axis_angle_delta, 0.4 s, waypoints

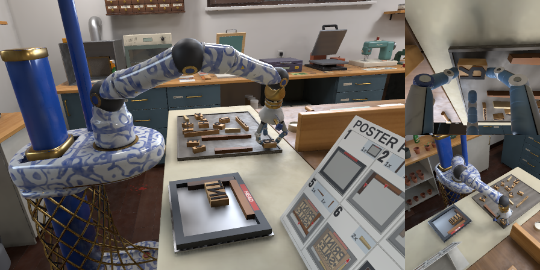R 635 13 44, 2 25 -97, -84 52 12, 54, tips 0 -37 146, 31 18 146, -29 17 145. Base. Camera 298 -879 452, 8 92 -39, 99 -11 -4

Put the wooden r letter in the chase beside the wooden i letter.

position: -0.9 -1.3 2.7; rotation: -0.19 0.30 -0.93 5.9; gripper: 5.1; thumb: 0.0 0.2 0.0; index: -0.2 -0.3 -0.1; middle: 0.0 0.0 0.0
